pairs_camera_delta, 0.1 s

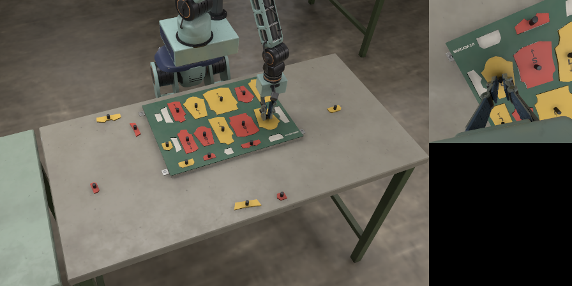R 198 -110 1679, -1 66 75, -96 21 -20, 14. Base. Camera 1222, 2 -66 -76

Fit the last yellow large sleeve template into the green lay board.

grip=+12 | base forward=+0 left=+0 turn_left=+0.0
